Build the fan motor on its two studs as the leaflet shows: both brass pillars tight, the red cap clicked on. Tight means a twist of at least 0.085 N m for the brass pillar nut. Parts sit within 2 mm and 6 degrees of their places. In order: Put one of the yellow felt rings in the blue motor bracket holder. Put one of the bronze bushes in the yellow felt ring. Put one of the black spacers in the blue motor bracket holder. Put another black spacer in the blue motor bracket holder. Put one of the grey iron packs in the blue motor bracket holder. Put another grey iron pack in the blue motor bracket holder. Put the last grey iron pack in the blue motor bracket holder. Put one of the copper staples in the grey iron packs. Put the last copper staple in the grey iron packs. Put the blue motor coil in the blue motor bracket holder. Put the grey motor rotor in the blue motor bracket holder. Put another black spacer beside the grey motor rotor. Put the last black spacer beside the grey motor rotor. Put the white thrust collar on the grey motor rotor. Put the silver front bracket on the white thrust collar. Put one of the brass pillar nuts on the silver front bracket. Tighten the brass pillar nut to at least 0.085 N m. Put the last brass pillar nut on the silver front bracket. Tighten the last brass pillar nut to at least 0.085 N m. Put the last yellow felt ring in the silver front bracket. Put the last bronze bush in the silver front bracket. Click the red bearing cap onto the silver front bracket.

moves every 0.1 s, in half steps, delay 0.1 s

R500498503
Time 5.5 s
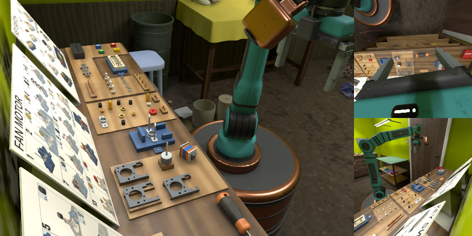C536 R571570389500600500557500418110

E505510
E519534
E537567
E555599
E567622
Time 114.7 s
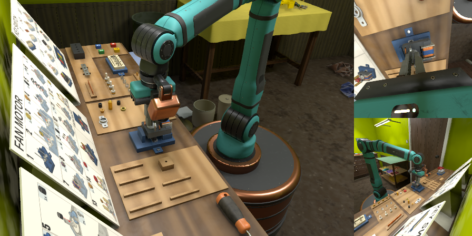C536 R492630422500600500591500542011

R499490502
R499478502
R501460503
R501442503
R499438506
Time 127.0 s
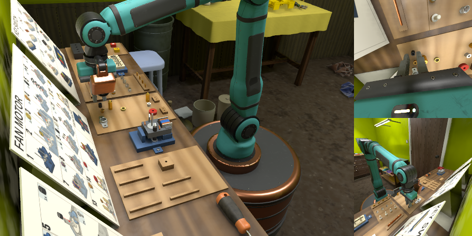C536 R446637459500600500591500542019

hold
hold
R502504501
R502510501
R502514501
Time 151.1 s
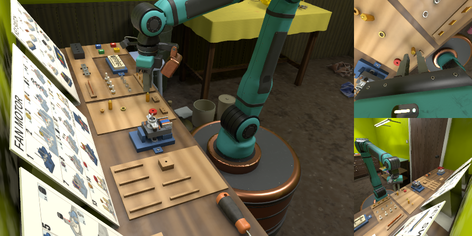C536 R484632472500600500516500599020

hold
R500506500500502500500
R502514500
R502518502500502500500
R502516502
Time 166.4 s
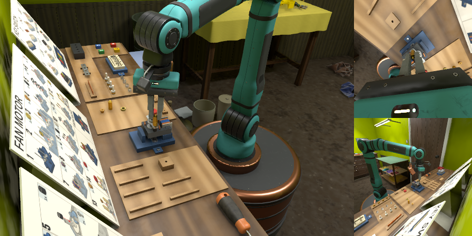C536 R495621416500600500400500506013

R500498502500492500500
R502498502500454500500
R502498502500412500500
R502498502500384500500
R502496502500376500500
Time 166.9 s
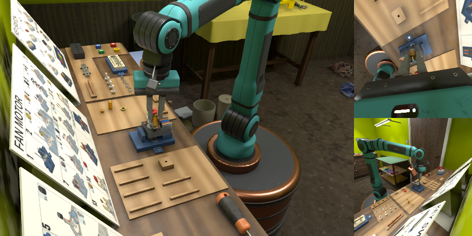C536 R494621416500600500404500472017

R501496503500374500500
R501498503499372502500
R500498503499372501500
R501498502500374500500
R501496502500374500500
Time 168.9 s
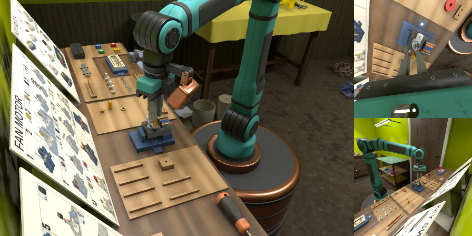C536 R494621417500600500539500592017

R501498502500374500500
R502496502500382500500
R502498502500418500500
R501498502500460500500
hold
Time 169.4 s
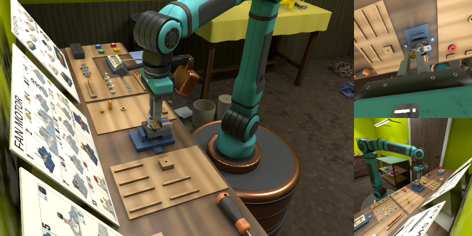C536 R494621417500600500457500590017

hold
hold
R502498501500500500483
hold
hold
hold
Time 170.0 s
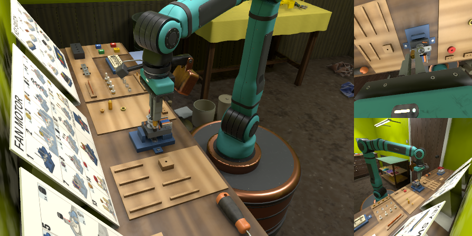C536 R495621416500600500455500589011

R501498503500524500500
R501498503500568500500
R499498502500604500500
R499498502500622500500
R500498502500626500500
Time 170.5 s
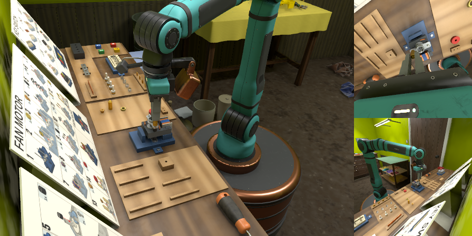C536 R495621416500600500488500599011

R500498502500626500500
R501498502500626500500
R499498503500626500500
R500498503500628500500
R500498503500628500500
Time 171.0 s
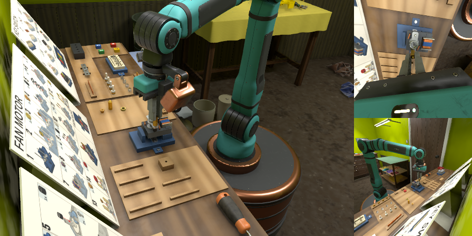C536 R495621416500600500577500564011

R501498503500626500500
R499498502499626502500
R500498502500626502500
R500498502500626502500
R501498502501626502500
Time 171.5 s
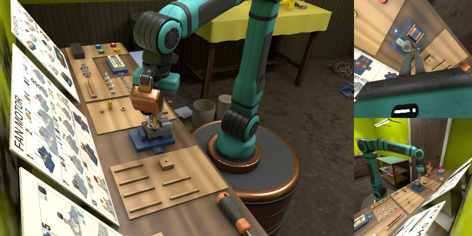C536 R495621416500600499595499469011

R499498503500628500500
R500498503500628500500
R500498503500626500500
R501498503502626501500
R500498502502626500500
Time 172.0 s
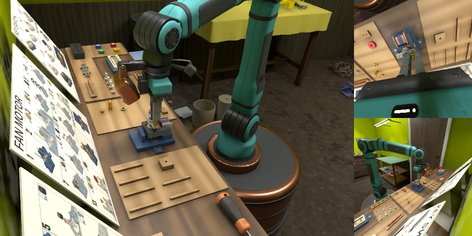C536 R495621416500600499524499403011

R500498502500626500500
R500496502500626500500
R501496502500628500500
R499498503500628500500
R500498503500626500500
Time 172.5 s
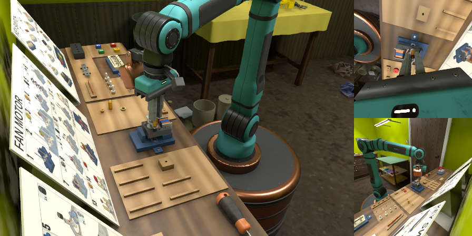C536 R495621416500600500431500428011

R501498503500626500500
R501498503500602500500
R500498502500560500500
hold
hold
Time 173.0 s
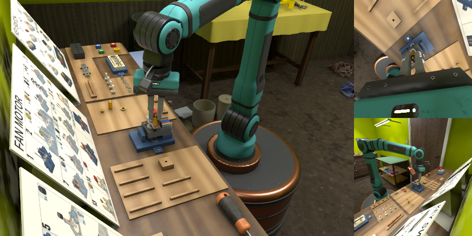C536 R495621416500600500400500504011

hold
R500498502500500500514
R500498502500500500506
hold
hold
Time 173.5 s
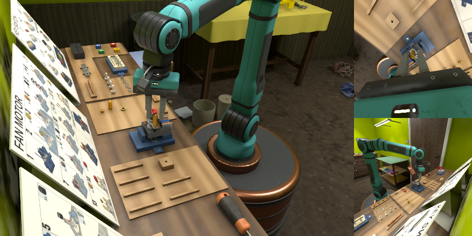C536 R494621416500600500400500506019

R502496502500492500500
R502496502500454500500
R500496502500412500500
R500498502500384500500
R502498502500376500500
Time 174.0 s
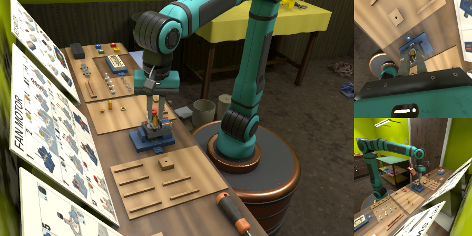C536 R494621416500600500402500481017

R501498503500374500500
R501498503500372500500
R501498501500372500500
R501498502500374500500
R501496502498374501500
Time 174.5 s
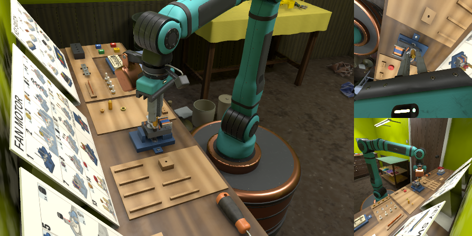C536 R494621416500600500463500407017

R500496502498374500500
R502498502498374500500
R502498502500374500500
R501498503500374500500
R500498503500372500500
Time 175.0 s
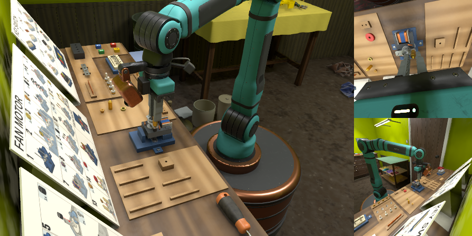C536 R494621416500600500558500419017

R501498501500372500500
R501498502500374500500
R501496502500374500500
R500496502500374500500
R502498502500374500500
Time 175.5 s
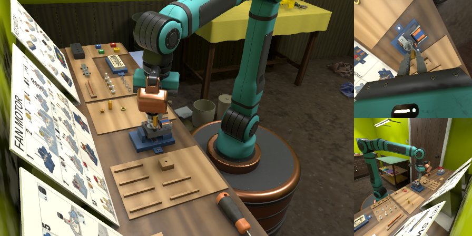C536 R494621417500600500600500506017

R501498502500374500500
R502498501501374498500
R502498501501374498500
R500498500500372500500
R501498502500372500500
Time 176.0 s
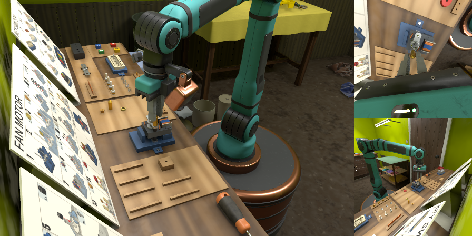C536 R494621416500600500548500587017

R501496502500374500500
R500498502500382500500
R500498502500418500500
R501498502
hold
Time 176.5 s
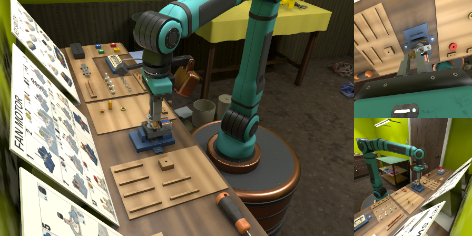C536 R494621416500600500459500591017

hold
R501498503500500500483
hold
hold
hold
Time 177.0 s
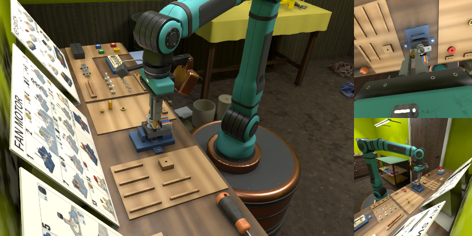C536 R494621416500600500455500589011

R501498503500508500500
R501498503500544500500
R501498503500588500500
R501498503500616500500
R500498502500624500500
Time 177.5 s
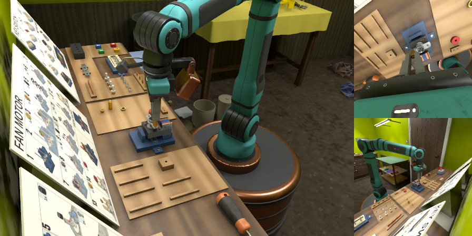C536 R494621416500600500488500599011

R500498502500626500500
R500498502500626500500
R501498502500626500500
R499498503500626500500
R500498503500628500500
